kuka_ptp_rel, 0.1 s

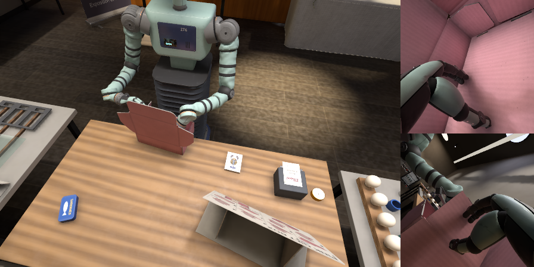R joints -3 15 2 106 127 -85 -64, 360 -130 898, 31 73 -60, 8 61 79, 44, tips 13 11 104, 18 68 105, 3 68 105. L joints 22 12 -28 95 52 -78 5, 442 36 794, 2 -1 -100, -61 79 -2, 74, tips 13 4 104, 18 -82 105, 4 -83 105. Torso joints 291. Base. Camera 1068 286 1689, -62 -9 -78, -19 98 4

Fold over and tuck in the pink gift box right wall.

R: PTP_REL {A1 0.97, A2 -0.46, A3 -0.81, A4 -0.97, A5 -2.57, A6 0.68, A7 -0.16}
R: GRIP(45.7)
R: SET_thumb({thumb_x -0.2, thumb_y -1.0, thumb_z 0.1})
R: SET_index({index_x -0.9, index_y 1.2, index_z 0.2})
L: PTP_REL {A1 0.03, A2 -0.01, A3 0.00, A4 -0.05, A5 0.01, A6 0.01, A7 -0.01}
